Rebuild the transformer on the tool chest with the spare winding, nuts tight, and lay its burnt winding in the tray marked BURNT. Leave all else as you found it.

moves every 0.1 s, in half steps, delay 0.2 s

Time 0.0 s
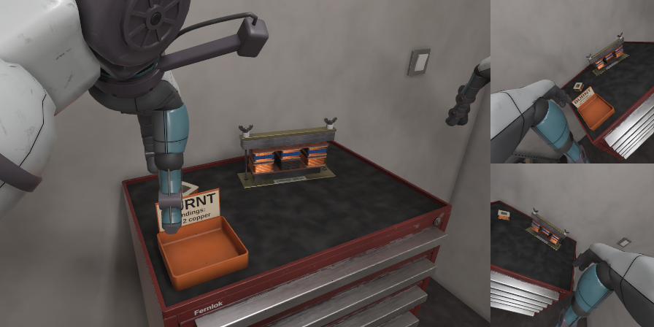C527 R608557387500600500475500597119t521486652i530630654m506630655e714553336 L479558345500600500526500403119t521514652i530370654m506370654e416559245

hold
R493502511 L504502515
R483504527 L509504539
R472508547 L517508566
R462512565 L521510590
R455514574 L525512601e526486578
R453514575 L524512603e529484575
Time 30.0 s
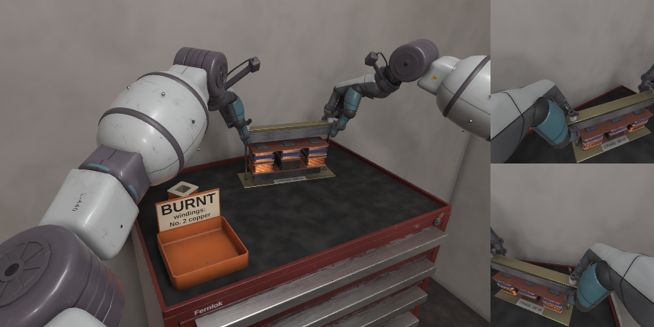C527 R562586466458590492476498597009t521538653i523580655m509555579e667574366 L502585452540591513525503403010t521463653i524421655m508444579e454574314

L499490494
L499490494
hold
hold
Lt504474492
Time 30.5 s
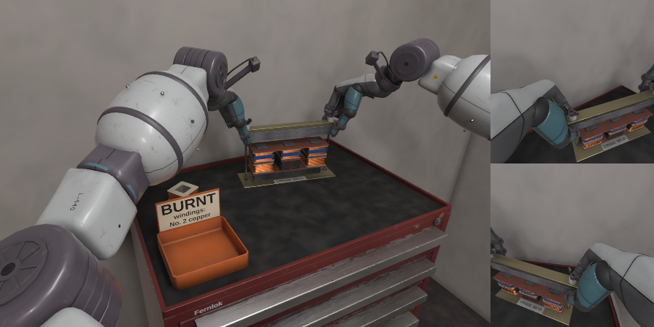C527 R562585466458590492476498597009t521538653i523580655m509555579e667574366 L502585452540591513525503403010t521463653i524421656m508444579e453573314

hold
R501488496 L499488498
R501484496 L499484498
R501476496 L499476498
R501468496 L499468496
R503460497 L499460496
R503454497 L499456496
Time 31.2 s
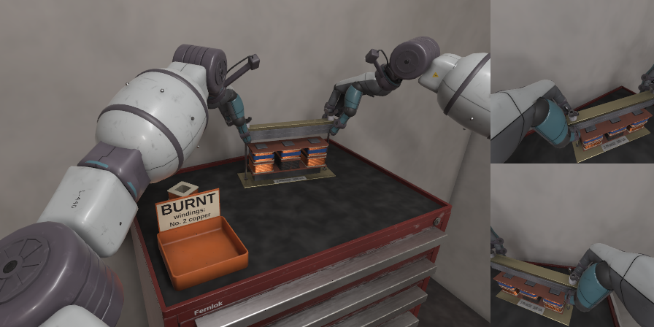C527 R562582466458590492476498597009t521538653i523580655m509555579e666572366 L502582452540591513525503403010t521463653i524421655m508444579e454572315

R501452494 L499452496
R503452495 L499450496e508470502
R503452497 L501452496
R501452494 L499452494t505473491
R497450487 L496450485
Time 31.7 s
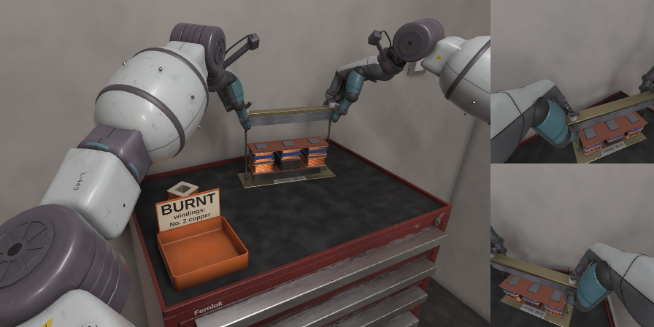C527 R562573466458590492476498597009t521538653i523580655m509555579e663567366 L502572452540591513525503403010t521463653i524421655m508444579e457566316

R491456477500498500500 L488456472500498500500
R478474456500496500500t505524492i504477492e510486494 L477476449500496498500
R468500439500496500500 L468500428500496498500
R462514429500494500500 L462514419500496500500
R462520429500494500500 L463520417500496500500
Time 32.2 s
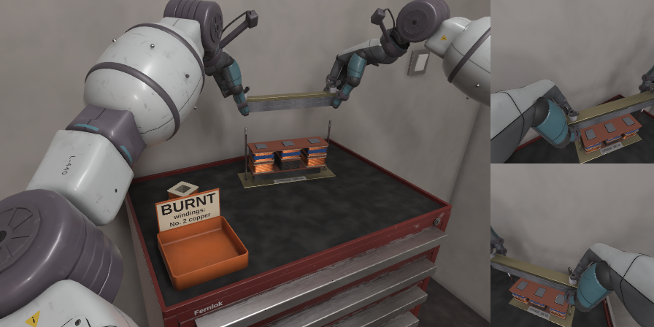C527 R559565460458590491475498597009t522538653i523580655m509555579e664564366 L499565445540591514527503404010t522463653i524421655m508444579e449565309

R464518429500494500500 L465520417500496500500e434520424
R464518429500494500500 L465520417498496500500e441516428
R464516427500494502500e511510498 L465516415499496498500e446518427
R464518427498494501500 L465520415499496498500e450520426
R462512429500494500500 L463516417500496500500e452514418
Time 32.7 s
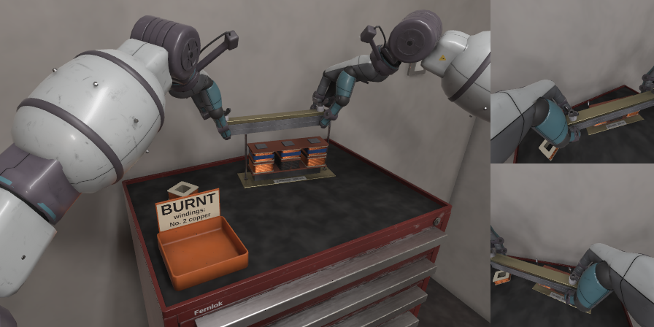C527 R547574439459591490470497595009t522538653i523580655m509555579e669568365 L488573421539591516532503405010t522463653i524422655m508444579e432571289

R462520427498494500500 L463522415498496500500
R462518429 L465518417498496500500
R464520429500496500500 L465522417498496500500
R464518429500494500500 L465520417498496500500
R462518429500494500500 L465518417500496500500
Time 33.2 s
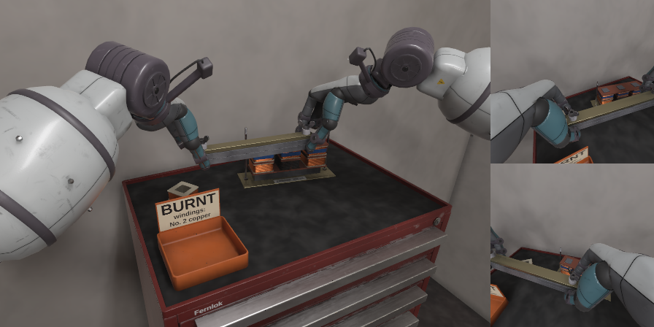C527 R536580420459590488466497594009t522538653i523580655m509555579e670570365 L478580399538591518536503407010t522463653i524421655m508444579e420576267

R462518429498494500500 L465518417500496500500e474504411
R462518429498494500500 L465520417499496498500
R462518429500494500500 L464518419499496498500
R462518429500494502500 L464518419498496500500
R462518429500494502500 L465520417498496500500
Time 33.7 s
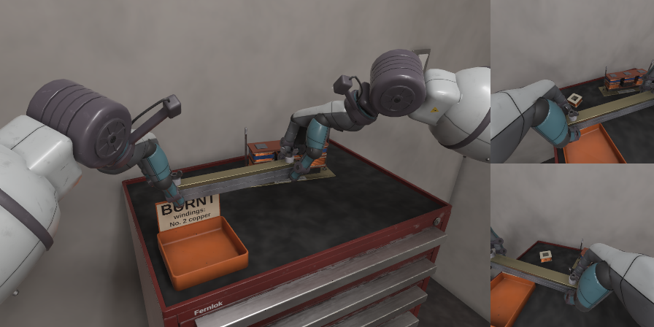C527 R526586403460591486461498592009t522538653i523580655m509555579e666573366 L469586380538590520540503409010t522463653i524421655m508444579e414579242

R465520432500494500500 L466522422500496500500
R469528441e480506505 L471526433500496500500
R476536455498496500500e485512504 L478534447
R488538474e493518502 L489540470
R498538491e502520500 L497540487
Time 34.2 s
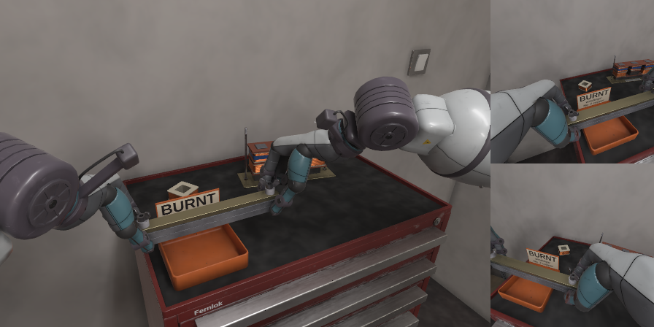C527 R515595385461590484457497590009t522538653i523580655m509555579e660576368 L459595359537590522544503410010t522463653i524421655m508444579e412580219

R502534499e506518499 L501532496
R504524499e506518499 L502522499
R502508499e500508500 L500508498
Re500500500
hold
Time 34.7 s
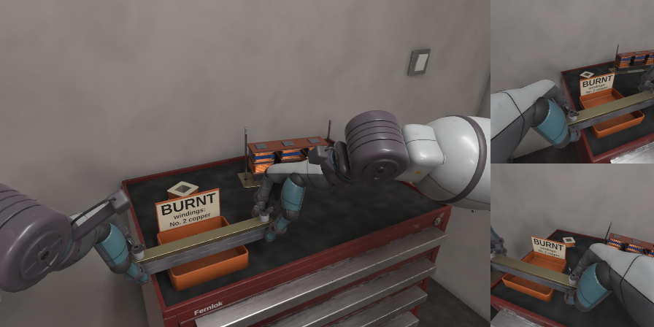C527 R514605384461590483457498590009t522538653i523580655m509555579e660580368 L459604358537591521544503410010t522463653i524421655m508444579e412581215

hold
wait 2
R502494499 L502494499
R504494501
L502494499
R502494499
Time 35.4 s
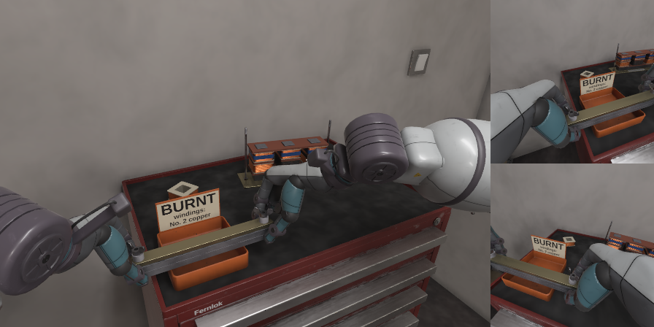C527 R514605384461590483456498590009t522538653i523580655m509555579e660580368 L459604358537591521544503410010t522463653i524421655m508444579e412581215

hold
hold
R500494498 L500496498
R500498498 L500498500t506473491i504527490
R502502499 L500502500
R502504499 L500502500
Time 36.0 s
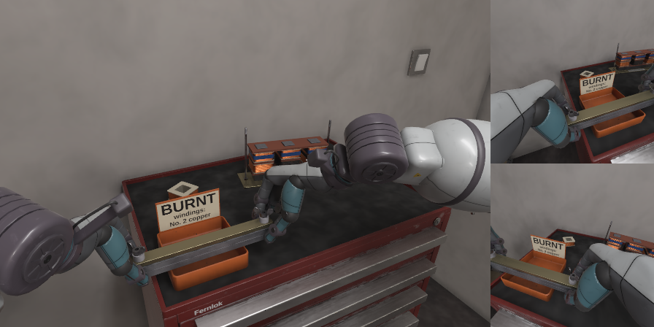C527 R514605384461590483456498590009t522538653i523580655m509555579e660581368 L458605358537591521544503410010t522463653i523422655m508444579e412582215

R502502499 L500502498
R502492499 L500494498
hold
hold
hold
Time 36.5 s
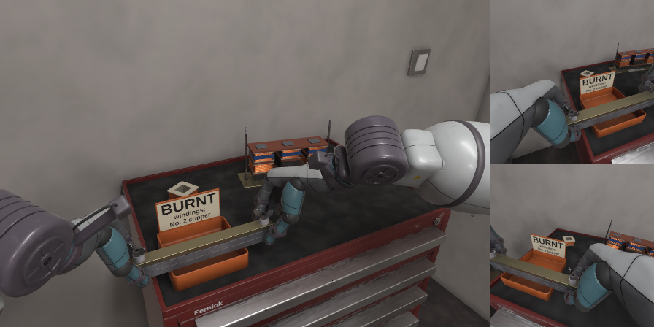C527 R514606384461590483457498590009t522538653i523580655m509555579e661581368 L458605358537591521544503410010t522463653i523422655m508444579e412582215

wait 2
R500496500 L500496498
R500500500 L500498498
R500502498 L500500498
R502504499 L500502498
R502504499500502500500
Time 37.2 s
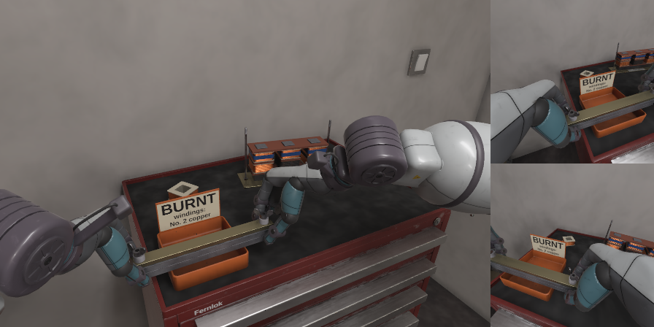C527 R514606384461590483456498590009t522538653i523580655m509555579e660581368 L458605358537590521544503410010t523463653i523422655m508444579e412582215

R500502498
R500502498500500500500 L500502500
hold
R500494500 L500496500500500500500t504473491
hold
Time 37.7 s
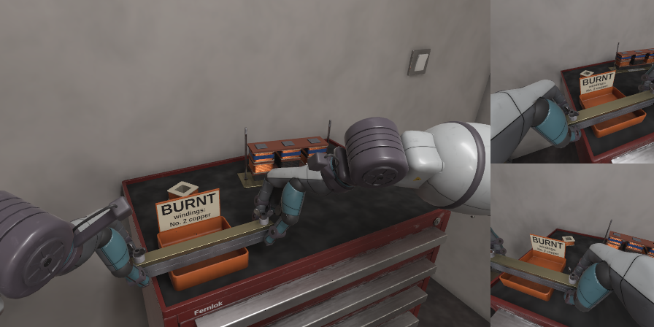C527 R514606384460590484457497590009t523539653i523580655m509555579e661582368 L458605358537590521544503410010t523463653i523422655m508444579e412582215

R500496500
L500496498
R502494500 L500494498
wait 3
L500494498
hold
hold
R502494499
hold
R500498498t502513496i502487496 L500498498t502485496i503515496
Rt500501500i500499500 Lt500499500i500501500
Rt500499500i500501500 L500498498t500501500i500499500
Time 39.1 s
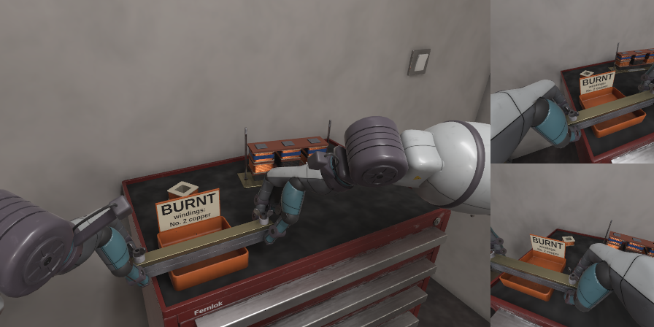C527 R514606384460590483457498590009t522538653i523580655m509555579e661581368 L458605358537590521544503410010t522463653i523421655m508444579e412582215

hold
Rt500499500i500500499 Lt501501500i500500499
Ri500500499
Rt501496500i500504500 Lt500504500i499497500
Rt500490500i499508500m500499506 Lt500508499i499492499m500502504
Rt500491500i499508500m500498509 Lt499508499i498489499m500501505
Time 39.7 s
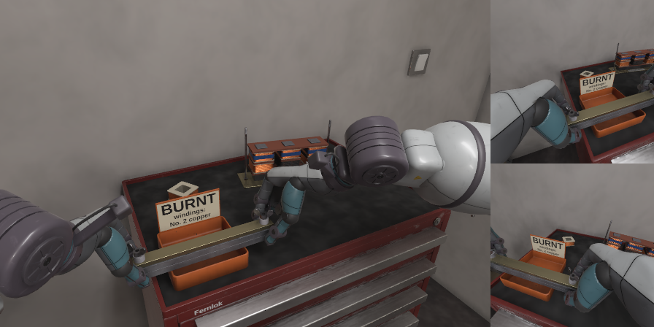C527 R514606384460590483457498590014t522535653i523584654m509555579e661581368 L458605358537590521544503410015t523466654i523418655m508444579e412582215

Rt499494500i499504500m500498509 Li499494499m500502510
Ri499500500m500500508 Lt499502500i500498500m500501509
Ri500498500 Lm500500507
R504494501m500500503 L497494497i500501500m500500503
R509482504i500499500m500501502 L491478494m500499502
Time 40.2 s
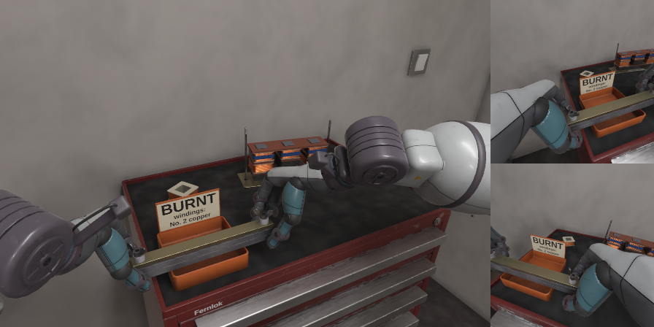C527 R514606384460590483457498590025t522527653i522590654m509553590e661581368 L459605358537590521544503410025t522474653i522410654m508447589e412582215

R515466508 L486462490i500501500m500499502
R518456509502502499500 L482450489498500500500
R517444508 L485438494m500500501
R511432507 L494424507498500501500
R507432520501502496500 L507428532497502505500
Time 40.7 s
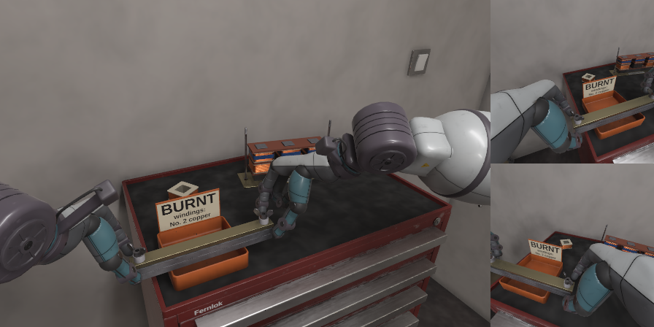C527 R518598386461591485458497591025t522527653i522589654m509554593e663577367 L455596356537590521544502410026t521474653i522410654m509445593e412580215

R511444548504504491500 L518448570495506511500e500486609
R515460576505506487500 L525468599494508515500
R519474593506508485500 L527476608494506517500
R520480595508510485500 L527482608494506517500
R519482593508510483500 L528478606494508517500
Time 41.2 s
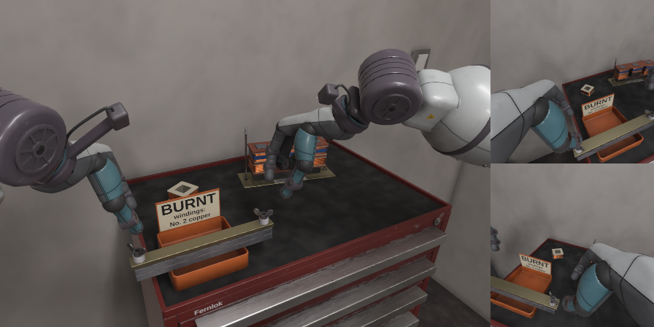C527 R521583398467594489461497592025t522527653i522589654m509554593e659566367 L458581371531594515540502408025t521474653i522411654m509446593e414577243

R519480593508510483500 L528478604496508517500e538474622
R519482593508510483500e467466498 L528480606496506517500e544468614
R520482595508510483500 L528480606496506517500e551464611
R520480595508510483500 L527478608497508520500
R518484595508508483500 L528480606497508520500
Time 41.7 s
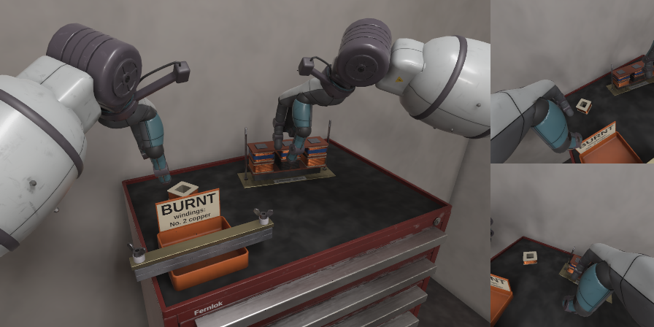C527 R528578424481598496468498595025t522527653i522589654m509554593e650558367 L465576400518598507533501405025t521474653i522411654m509446593e425570277

R519484593509508482500 L528482606498506518500
R516486586508510483500 L524482596498506516500
R512486569505508487500 L518486577499504514500
R508492545504504491500 L512490550502502511500e540476540
R504494519 L505494524
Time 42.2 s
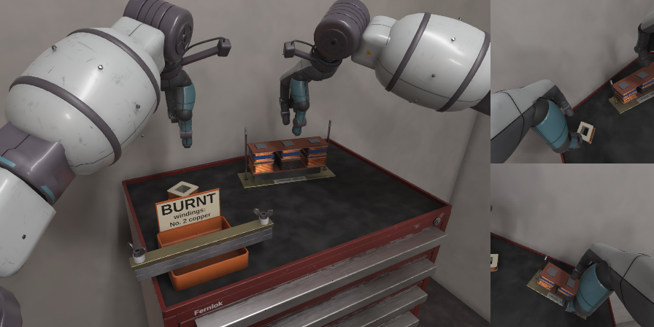C527 R534574451497600501476499597025t522527653i522589654m509554593e636552367 L472570428502600501525501403025t521474653i522411654m509446593e443562302

R501498502
hold
hold
hold
hold
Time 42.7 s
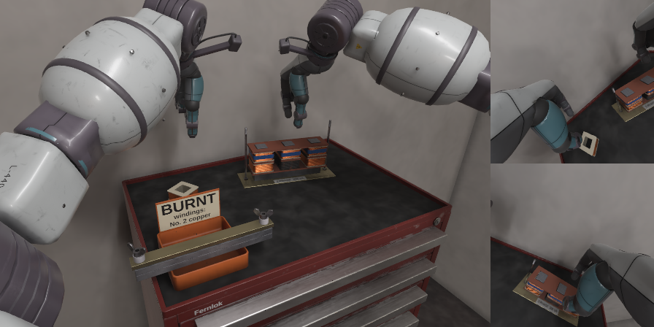C527 R534573453499600503476497597025t522527653i522589654m509554593e634551367 L473569431500600502525502403025t521474653i522411654m509446593e445561304

R499502504 L500504502
R497502503
R498502501 L500502502
hold
hold
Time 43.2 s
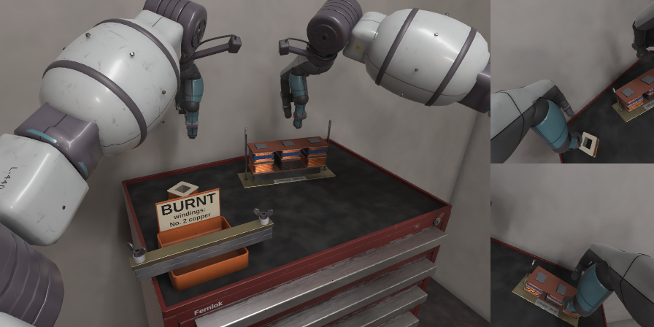C527 R534573454499600503476497597025t522527653i522589654m509554593e634552367 L473570431500600503525503403025t521474653i522411654m509446593e445561304

L500500500
Rt500498501i500503501m500500502
Rt499489502i501513502m499502516
Rt500475502i500527502m498514541
Rt500467499i503529499m496550556
Rt501470497i503523497m497566544
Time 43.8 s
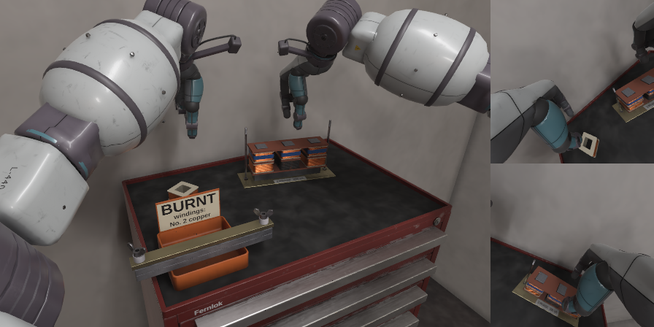C527 R534573454499600503476497597043t521516655i522603657m508556610e634552367 L473570432500600503525503403025t521474653i522411654m509446593e445561304

Ri507514497m499556521
Rt500492498m501534503
Rm501515500
hold
hold
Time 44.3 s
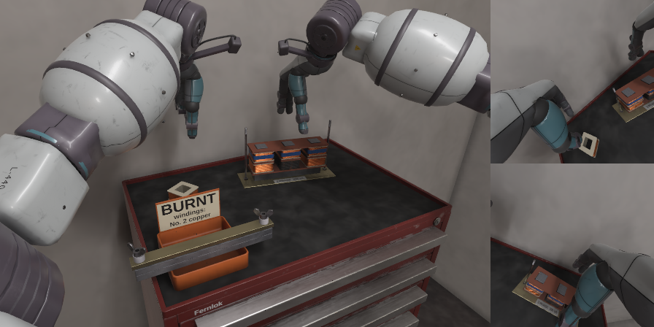C527 R534573454499600503476497597119t522486652i529628654m506628655e634552367 L473570432500600503525503403025t521474653i522411654m509446593e445561304

Lt500501501i500497501m500500502
Lt500510502i501487502m499501514
Lt500525502i501473502m498482542
Lt500533499i503471500m497445557
Lt500530497i505475497m498434545
Li507485497m499446520
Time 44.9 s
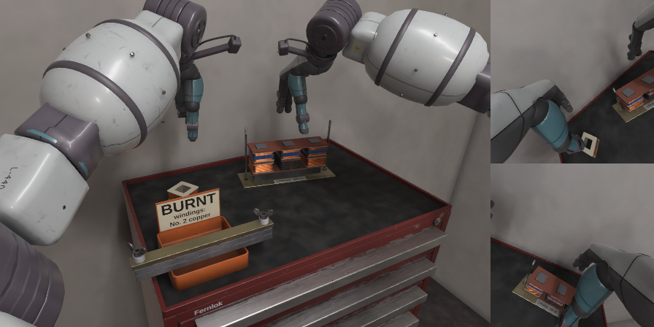C527 R534573454499600503476497597119t521486652i529629654m506630655e634552367 L473570432500600503525503403067t521496656i523385657m507431634e445561304

Li505492498m500469503
Lm500485500
hold
hold
R500502502i500499500 Lt500497501i500501500
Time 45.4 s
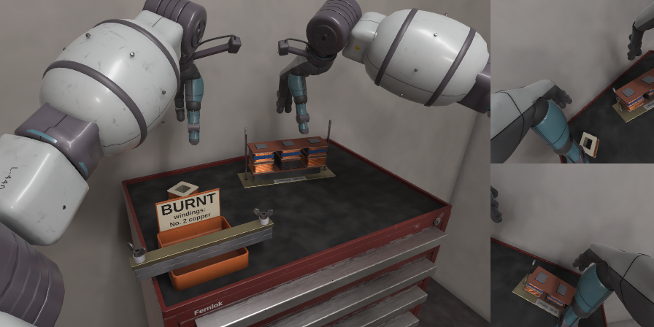C527 R534573454499600503476497597119t521486652i529629654m506630655e634552367 L473570432500600503525503403119t521513652i530371654m505370655e445561304

R499514506t500503501i500496501m500497500 Lt500492501i500504501m500504500
R497526512t500507502i500493501m500493500 Lt500489501i500507501m500507500
R496532516t500510501i501493499m500490499 Lt500488501i500509501m500510500
R494532515t500511501i501496499m500489500 Lt500489500i500510500m500511500
R495534513t500511500m500489500 Lt500489500i500510500m500511500
R497534514t500510500i500497499m500489501 Lt500490500i500510500m500511500
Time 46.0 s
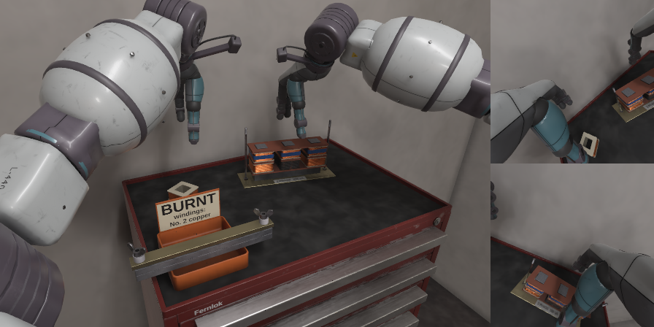C527 R533580457499600503476497597101t522496654i530616656m506620654e633555368 L473570432500600503525503403098t521499654i530382655m506380655e445561304

R500538510t500510499i500493499m500489500 Lt500495500i500510500m500511500
R499542506t500510500i500491500m500489500 Lt500496500i500510500m500511500
R500544502t500503500i500490500m500495500 Lt500497500i500503500m500505500
R500542500t500503500i500495500m500496500 Li500503500m500504500
R500540500t500503500i500497500 Lt500497500i500502500
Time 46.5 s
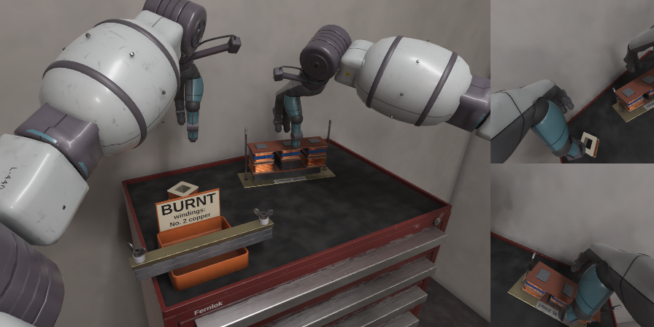C527 R533589459499600503476497597076t522510653i530609655m506605655e633560369 L473570432500600503525503403074t521490653i530396655m506396655e445561304

R500540500i500498500 Lt500496500i500504500m500503500
R500538500t500501500m500498500 Lt500501500i500500499m500501500
R501530502t500509499i500492499m500496499 Lt500498500i500502500m500501500
R502518500t499500500i500500499m500499500 Lt500500499i500499500m500499500
Rt499500500i500501500m500501500 Lt500499500
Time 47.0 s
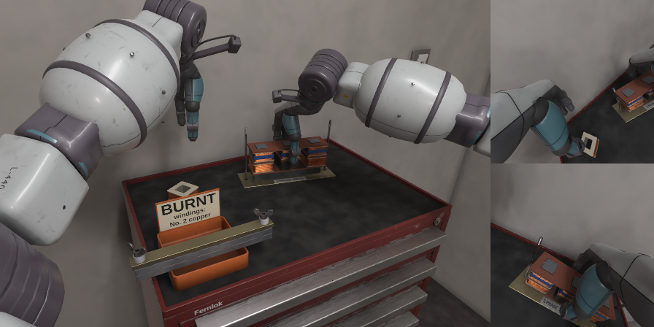C527 R533600459499600503476497597069t522513653i530603655m506602655e635565370 L473570432500600503525503403068t521487653i530398654m506398655e445561304

Rt500496500
hold
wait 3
R499498498 L500500498
hold
hold
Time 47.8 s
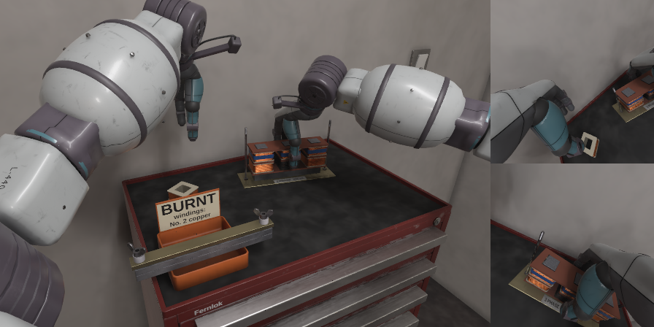C527 R533601459499600503476497597069t521513653i530603655m506602654e635565370 L473570432500600503525503403068t521486653i530398655m506398655e445561304

hold
Rt500503500i500498500m500498500
Rt500506500i500495500m500495500
hold
Rt500505500i500495500m500495500
Rt500504500i500495500m499500500
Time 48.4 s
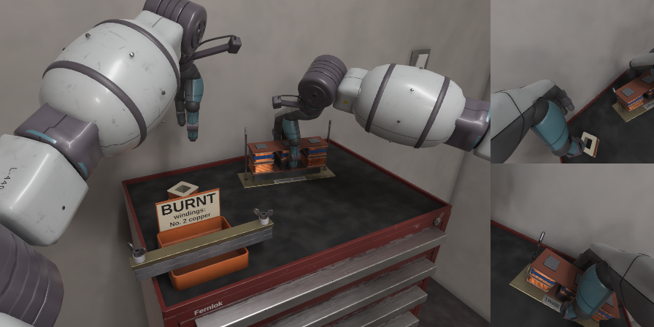C527 R533601459499600503476497597061t521518653i530599655m506599655e635565370 L473570431500600503525503403068t521486653i530398655m506398655e445561304

Ri500500499m500501500
Rt500503500i500501500m500501500
Rt500503500
Rt500503500
Rt500503500
Rt500503500
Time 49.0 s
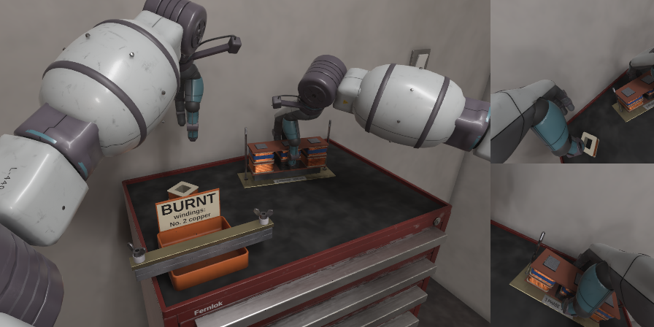C527 R533601459499600503476497597055t522524653i530599655m506599655e635565370 L473570431500600503525503403068t521486653i530398655m506398655e445561304

Rt500502500i500498500m500498500
Rt500509499i500493499m500496499
Rt501515497i500488498m500493498
Rt501517496i500488498
R500492500t501518497i500488499m500493499
R500482500
R500468500
R500458498
R500450498
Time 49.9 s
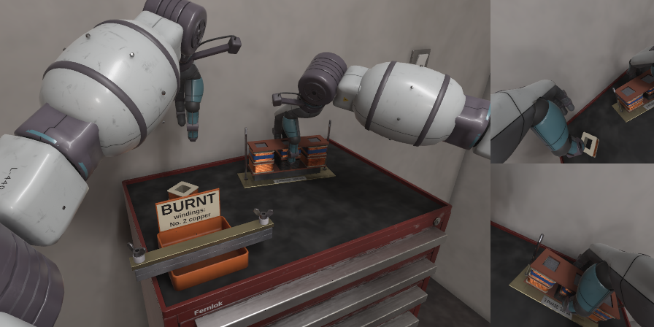C527 R533598459499600502476497597051t522525653i530596655m506597654e634564370 L473570432500600502525503403068t521486653i530398655m506398655e445561304

R502446500
R504446499
R509446498 L504500501
R520442501 L522500510
R535442500 L546502522
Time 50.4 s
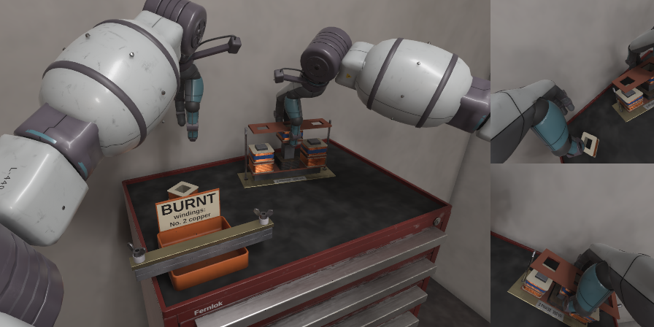C527 R534583459499600503476497597051t522525653i530596655m506597654e633557368 L473570432500600503525503403068t521486653i530398655m506398655e445561304

R559452502 L572506534
R580462503 L589508540e549490543
R596476505e576496494 L596506544e556486549
R602486502e584498492 L596506546e564490550
R602484502 L596504544e566492549
